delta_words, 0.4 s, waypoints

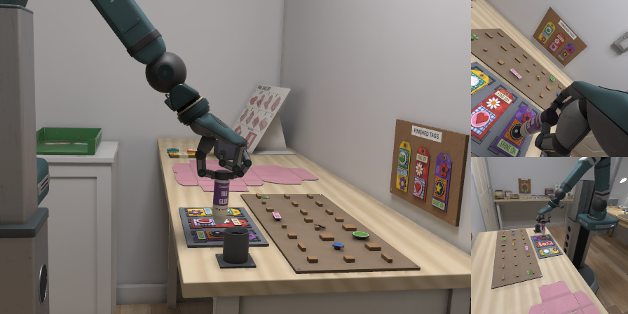R -16 225 1018, 0 100 0, 100 0 8, 14, tips 17 27 107, 17 66 108, 6 45 63. Base. Camera 343, 1 17 99, 100 -4 0

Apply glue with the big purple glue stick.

R right 23 up 44 near 82 cw 10 close 14t500507497i501493497m500500500 B500500500
